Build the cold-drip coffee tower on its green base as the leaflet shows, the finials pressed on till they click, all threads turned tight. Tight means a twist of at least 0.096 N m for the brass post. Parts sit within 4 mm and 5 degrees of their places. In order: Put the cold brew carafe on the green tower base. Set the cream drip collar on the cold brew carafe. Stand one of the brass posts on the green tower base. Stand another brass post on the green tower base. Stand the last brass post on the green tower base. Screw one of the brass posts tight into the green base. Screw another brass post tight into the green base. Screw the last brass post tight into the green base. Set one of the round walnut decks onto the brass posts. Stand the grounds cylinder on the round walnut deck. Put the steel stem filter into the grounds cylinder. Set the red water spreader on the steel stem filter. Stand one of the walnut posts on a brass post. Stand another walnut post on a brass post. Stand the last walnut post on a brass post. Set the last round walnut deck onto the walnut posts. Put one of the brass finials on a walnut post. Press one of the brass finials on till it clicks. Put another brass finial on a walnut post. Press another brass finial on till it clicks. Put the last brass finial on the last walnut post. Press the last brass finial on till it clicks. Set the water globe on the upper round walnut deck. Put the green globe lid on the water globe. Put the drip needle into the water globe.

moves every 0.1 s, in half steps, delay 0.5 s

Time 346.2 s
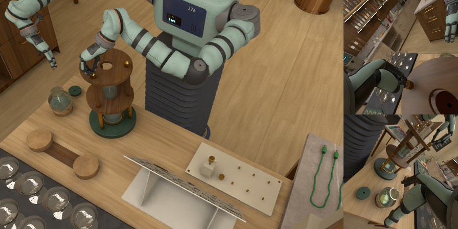C552 R389722485500600500572500431080t509488602i518591603m504593605e408676560 L446687437499600501585501552000t513465603i518456605m503454604e532667421

L564530429500496500500
L565538428500494500500
L569540433501494498500
L573538438501496498500
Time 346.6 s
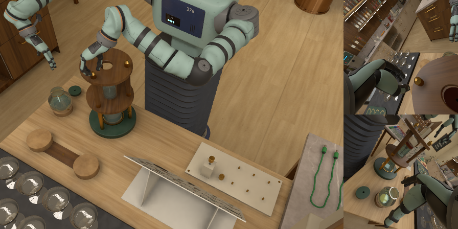C552 R388722485500600500572500431080t509488602i518591603m504593605e408675560 L450681431500600501585500553023t513478604i518443605m503442605e535664418

L575538441500496500500
L578540445500494500500e575540491
L580540449500494500500e576538496
L581540452501494498500e578532500
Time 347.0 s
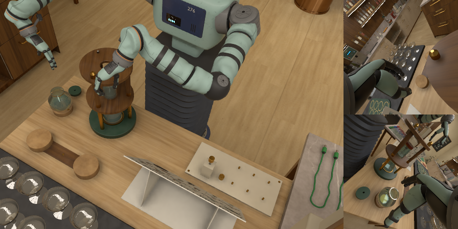C552 R388722485500600500572500431080t509488602i518591603m504593605e408675560 L464689415499600500583500556033t513483604i518438605m503437605e549671411

L584540454501494498500e579528506
L586540458498496499500
L587540463498496499500
L590540467501494498500
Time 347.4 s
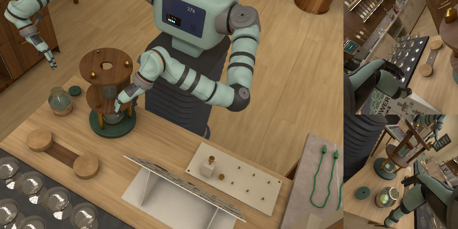C552 R388722485500600500572500431080t509488602i518591603m504593605e408675560 L480698402499600501581500559034t513484604i518438605m503437605e567680407

L592538471500494500500
L592538475500494500500
L594540479
L595540482501496498500e578508541
